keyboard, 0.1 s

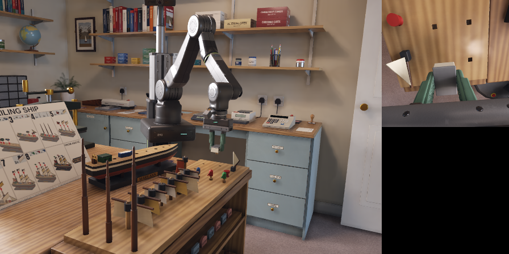R 113 308 1243, 0 100 0, -87 0 48, 33. Base. Camera 403, 0 18 98, 100 -3 0

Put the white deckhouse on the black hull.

> a19 r8 s4 e1 x10
